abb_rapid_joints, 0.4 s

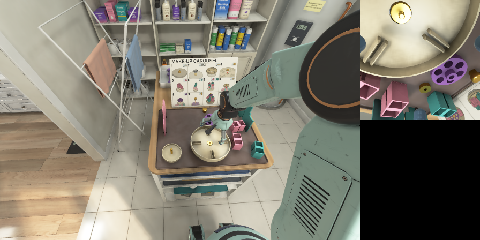R joints -1 16 120 -3 22 -6, 461 1 964, 26 -2 -97, 95 17 25, 129, tips 0 -72 147, 63 36 147, -63 36 147. Torso joints 286. Base. Camera 49 205 1533, 64 -4 -76, -6 -100 0
MoveAbsJ [-0.7,15.9,120.2,-3.1,21.8,-6.0], vmax, fine, tool0;
g_MoveTo 129.0;
Set_thumb [0.0,-72.1,146.7];
Set_index [62.9,36.4,147.1];
Set_middle [-63.1,36.2,147.1];
Set_torso [285.7];
Set_base [0.0,0.0,0.0];

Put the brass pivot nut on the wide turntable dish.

MoveAbsJ [2.7,16.8,120.0,-0.7,13.0,1.1], vmax, fine, tool0;
g_MoveTo 109.9;
Set_thumb [0.0,-63.5,146.6];
Set_index [53.4,31.1,146.9];
Set_middle [-53.1,30.9,146.9];
